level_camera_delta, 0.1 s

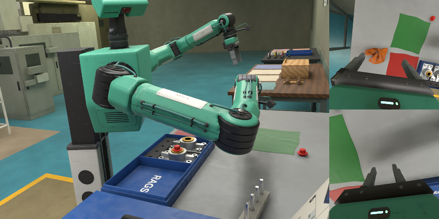R 279 430 1044, -2 100 -1, -43 -2 -90, 48. L 358 196 1502, 23 97 -10, -40 0 -92, 110. Base. Camera 526, -2 27 96, 100 7 0

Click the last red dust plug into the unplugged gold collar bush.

R545502501501500499497 L500500500 B500500500
